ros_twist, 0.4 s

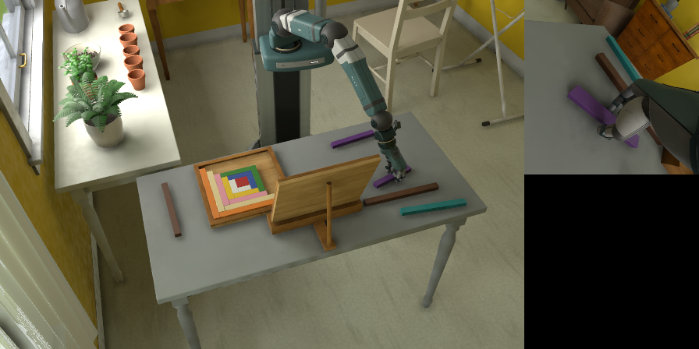R 695 308 778, -13 -4 -99, 91 39 -14, 20, tips 15 23 124, 15 71 125, 7 44 74. Base. Camera 1994 -272 2216, -69 4 -72, 12 99 -5

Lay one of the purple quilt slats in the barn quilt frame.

twist: {linear: {x: 0.000, y: 0.000, z: 0.000}, angular: {x: 0.00, y: 0.00, z: 0.00}}
gripper: {position: 0.012}
thumb: {thumb_x: 0.001, thumb_y: 0.018, thumb_z: 0.000}
index: {index_x: 0.001, index_y: -0.010, index_z: 0.001}
middle: {middle_x: 0.000, middle_y: 0.000, middle_z: 0.000}
cmd_vel: {linear: {x: 0.000, y: 0.000}, angular: {z: 0.000}}
